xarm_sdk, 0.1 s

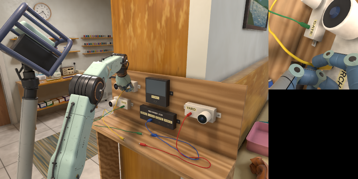R 563 275 1083, 44 31 -84, 90 -16 41, 15, tips 0 28 103, 9 2 132, -9 2 132. Base. Camera -190 -503 1393, 71 66 -27, 68 -74 -3
arm.set_servo_cartesian([562.5, 274.9, 1082.9, 153.8, -20.6, 89.6])
arm.set_gripper_position(88)
arm.move_thumb(0.0, 28.2, 102.5)
arm.move_index(8.5, 1.9, 131.5)
arm.move_middle(-8.8, 2.1, 131.6)
base.move(0.0, 0.0, 0.0)

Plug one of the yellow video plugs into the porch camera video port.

arm.set_servo_cartesian([568.4, 275.9, 1083.8, 153.7, -20.6, 89.6])
arm.set_gripper_position(3)
arm.move_thumb(0.0, 28.1, 102.6)
arm.move_index(0.5, 1.6, 127.2)
arm.move_middle(-0.8, 1.8, 127.3)
